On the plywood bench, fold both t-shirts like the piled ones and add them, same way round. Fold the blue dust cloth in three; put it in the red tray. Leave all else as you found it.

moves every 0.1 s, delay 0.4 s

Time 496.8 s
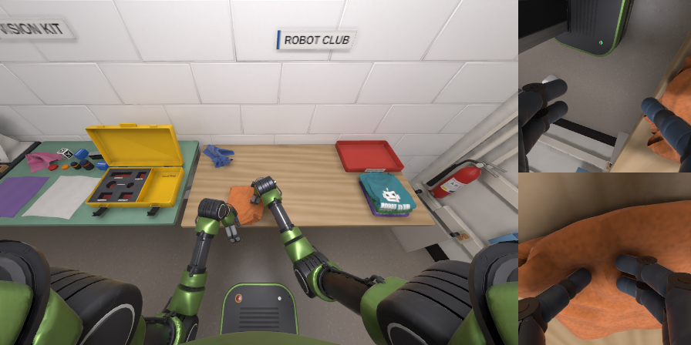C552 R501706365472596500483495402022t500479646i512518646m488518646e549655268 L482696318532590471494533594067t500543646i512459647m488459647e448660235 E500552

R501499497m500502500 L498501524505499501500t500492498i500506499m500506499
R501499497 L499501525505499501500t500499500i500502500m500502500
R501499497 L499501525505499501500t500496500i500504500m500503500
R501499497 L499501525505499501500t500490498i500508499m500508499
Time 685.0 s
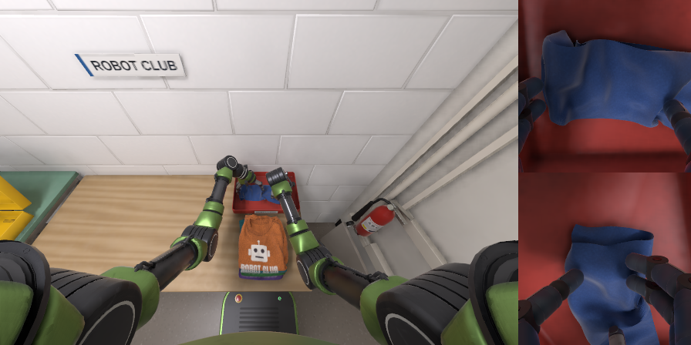C552 R531704372500600500470500404040t500471645i512528647m488528647e551654272 L496704376512599500599488501114t500566645i512435646m488435647e458647290 E500552

R499507498 L502503499
R499507498 L504503499
R500506498 L505502499
R500504499
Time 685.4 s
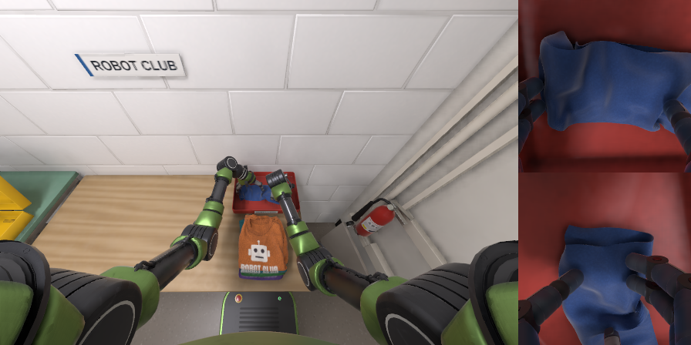C552 R530707371500600500470500404040t500471645i512528647m488528647e551654272 L496706376513599500599487501114t500566645i512435646m488435647e458647291 E500552

R500502499 L503500499
hold
hold
hold
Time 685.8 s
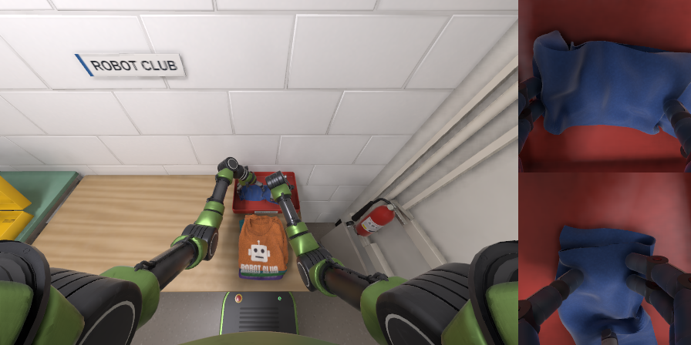C552 R530709371500600500470500404040t500471645i512528647m488528647e551654271 L497707376513599500599487501114t500566645i512435646m488435647e458646291 E500552

hold
R500500499 L500500499
R500501499t500499500 L500502499
hold
L501503499
L501502499
R500500499 L501502499
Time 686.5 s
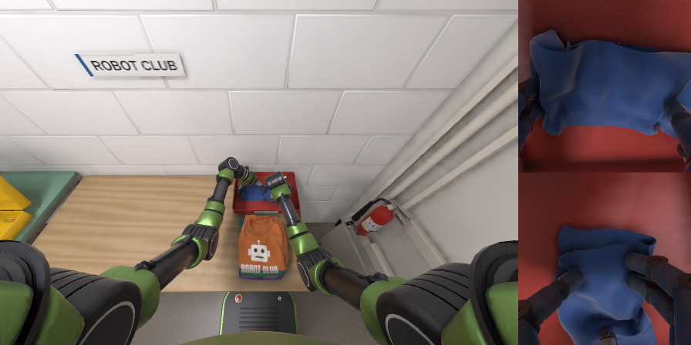C552 R530709371500600500470500404040t500471645i512528647m488528647e551654271 L497707376513599500599487501114t500566645i512435646m488435647e458646291 E500552

R500501499 L500502499
L500502499
hold
Rm500500499
